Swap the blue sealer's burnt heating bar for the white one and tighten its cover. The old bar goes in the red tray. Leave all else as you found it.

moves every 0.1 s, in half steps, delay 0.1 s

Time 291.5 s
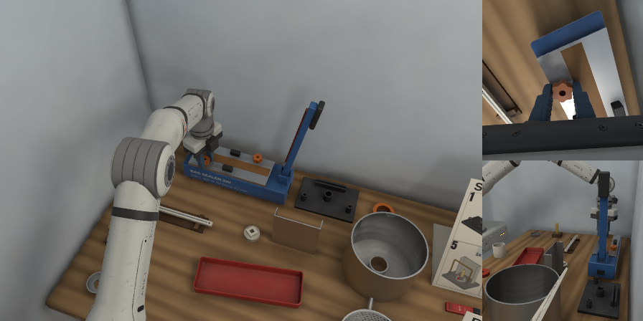C550 R473747450501600500548499588027e455650367

R493500505500390502500
R493500505500392502500
R492500503500392502500
R492500503498390500500
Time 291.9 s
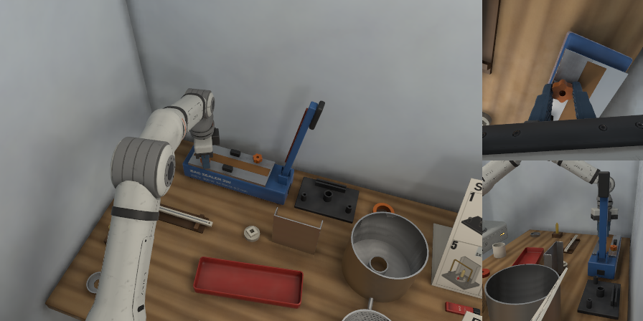C550 R473747450501600501472500596026e455650367

R494500501498392500500
R494500501498408500500
R494500501498430500510
R496500499498460500509
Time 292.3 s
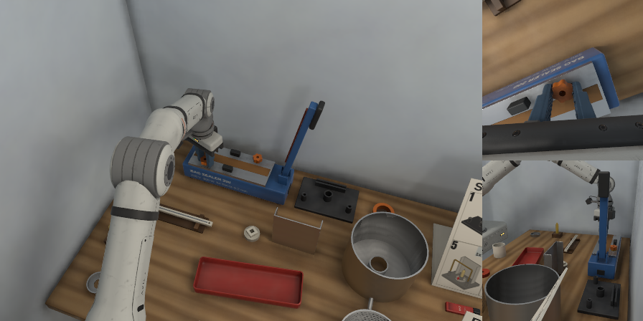C550 R472747450501600501417501555026e455650367

R496500499
hold
R500500500500506500500
R500500500500544500500
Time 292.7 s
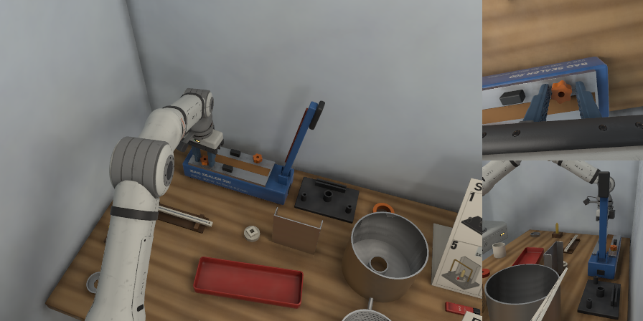C550 R472747450501600500411501546035e455650367

R500498500500584500500
R500498500502604500500
R500500500502608500500
R500500498502610500500
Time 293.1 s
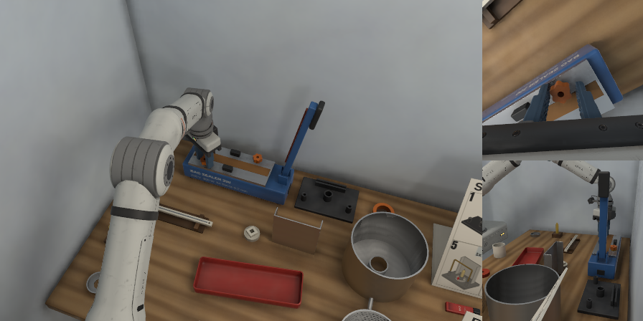C550 R472747450501600501451500587035e455650367

R500500500500610502500
R500498500500608502500
R500500500500608500500
R500500500500610500500
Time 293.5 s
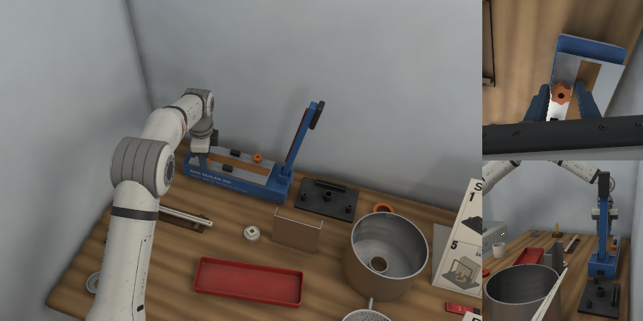C550 R472747451501600501527499596035e455650367

R500500500502610500500
R500498498502608500500
R500498498500608500500
R500500500500610500500
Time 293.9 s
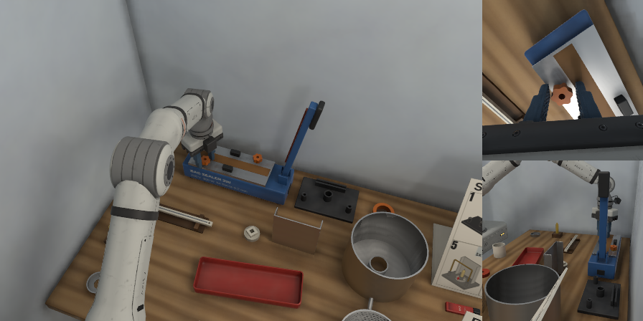C550 R472747450501600501587499549035e455650367

R500502500500610500500
R500500500502608500500
R500498500502608500500
R500498500502608500500
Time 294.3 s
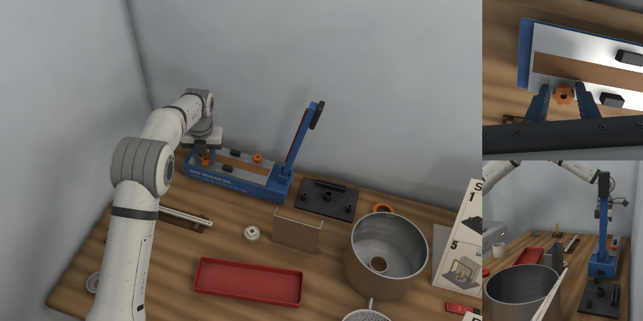C550 R472747450501600501596499473035e455650367

R500500500500610502500
R500500498500610502500
R500500500500610500500
R500498500502608500500
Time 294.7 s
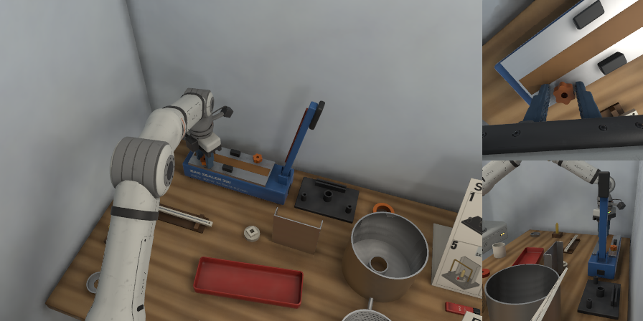C550 R472748450501600500549500413035e455650367

R500498500502608500500
R500498498502608500500
R500500500500610500500
R500500500500610500500
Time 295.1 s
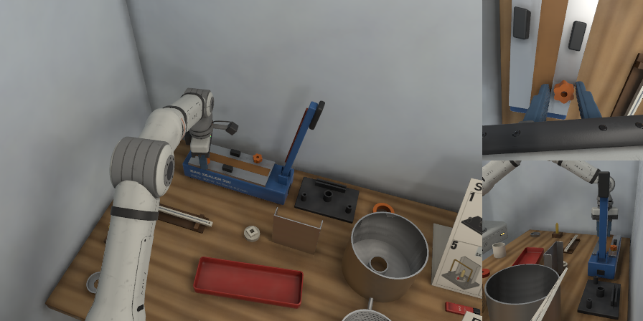C550 R472747450501600501473501404035e455650367

R500500500502606500500
R500500498502590500500
R500500498502570500500
R500500500500540500500
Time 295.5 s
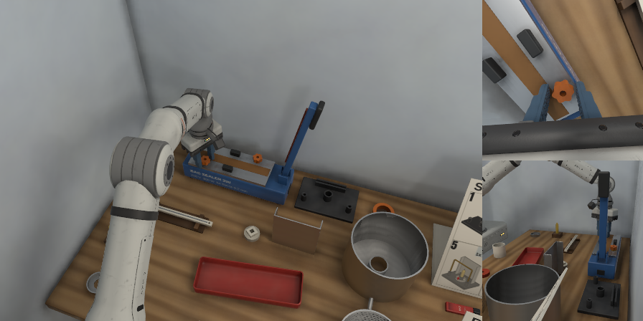C550 R472747450501600501417501444035e455650367

hold
hold
R500500500500500500465
hold
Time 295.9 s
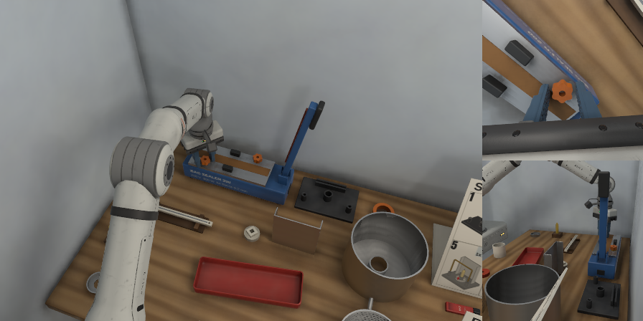C550 R472747450501600500411501454035e455650367

hold
hold
hold
hold
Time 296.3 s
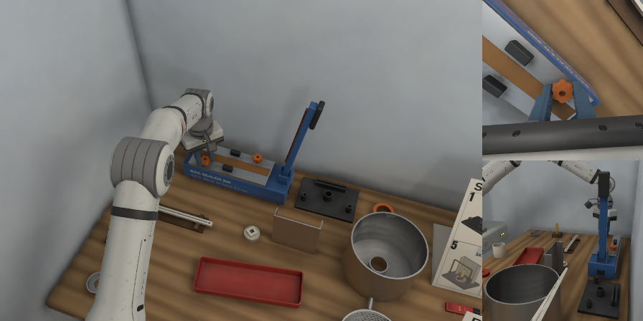C550 R472748450501600500411501454027e455650367

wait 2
R500498500500456500500
R500498500500412500500
R500498500500392500500
R502498500498392500500
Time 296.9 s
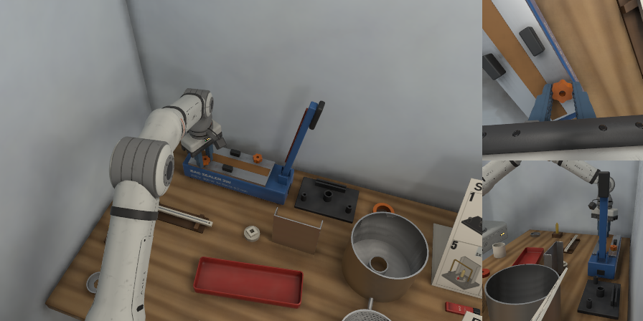C550 R472747450501600501444501417027e455650367

R502498500498390500500
R502498502498390500500
R502498502498390500500
R503498504500392500500
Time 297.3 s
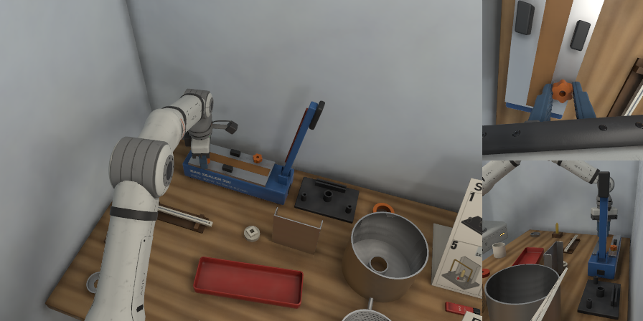C550 R471747450501600501519500402027e455649367

R503498504500392500500
R503498506500390498500
R503498506500390498500
R501498506500390498500
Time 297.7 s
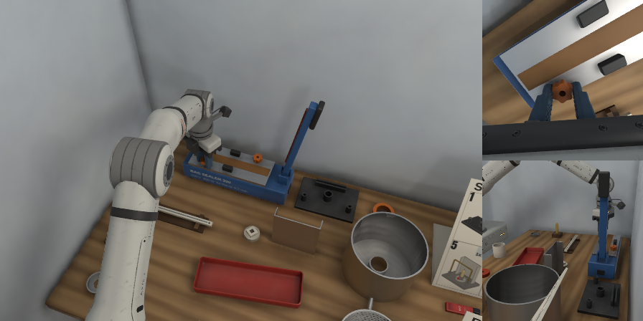C550 R472747449501600501583500444027e455649367

R501498508500392498500
R499498508500392498500
R499498508500390498500
R497498508500390498500
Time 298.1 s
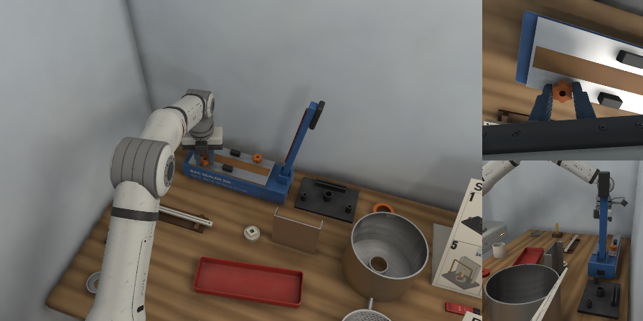C550 R472747449501600500598499519027e456649367

R497498508500390500500
R497498508500390500500
R495498507502390500500
R495498507502392500500
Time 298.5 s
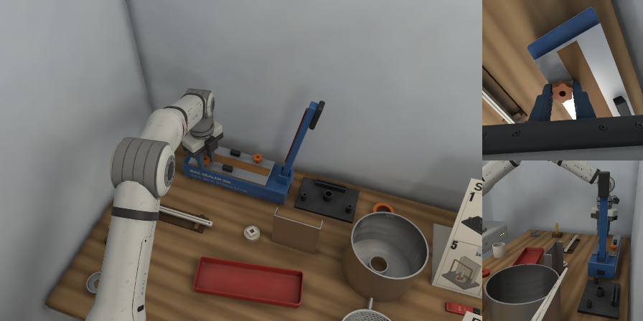C550 R473747450501600500556499583027e455650367

R495498507500392502500
R493498505500390502500
R493498505500390500500
R492498503500390500500
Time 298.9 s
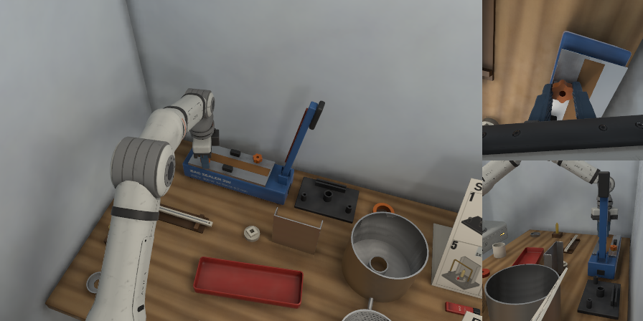C550 R473747450502600501481500598027e455650367

R494498503498390500500
R494498501498394500500
R494498501498410500500
R494498501498430500500
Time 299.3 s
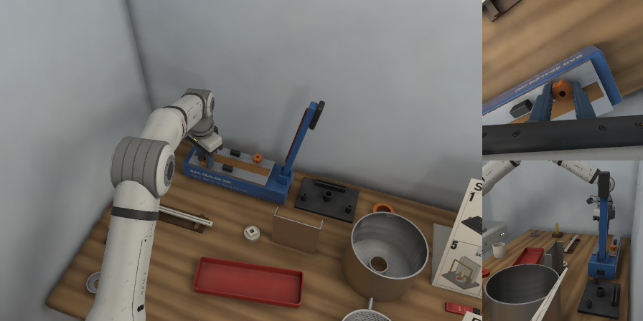C550 R472747450501600501420501560027e455649367

R496500501498460500500
hold
R496500499500498502500
hold
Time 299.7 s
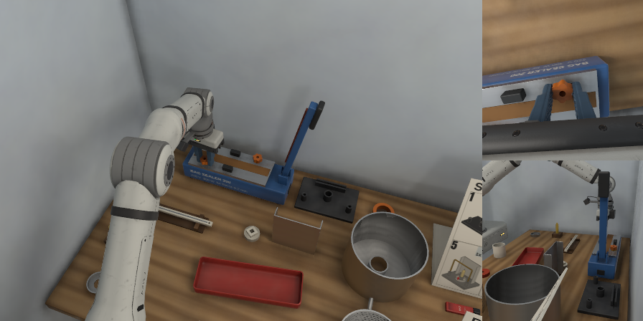C550 R472747450501600500410501545027e455650367

hold
R496496499
R496492499
R496492499
hold
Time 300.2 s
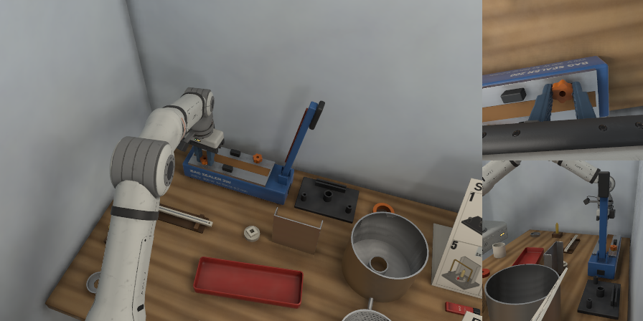C550 R472746450501600501410501544027e455649367

hold
R498484500
R498470498500506500500
R495462493500526500500
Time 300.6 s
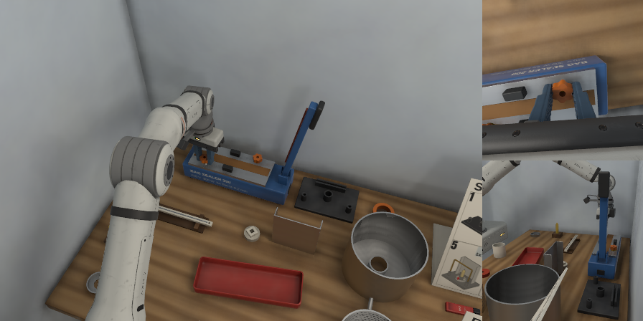C550 R472744450501600501411501546027e455648366

R494468485500548500500
R493476479500562502500
R492484473500566502500
R491492467500568500500
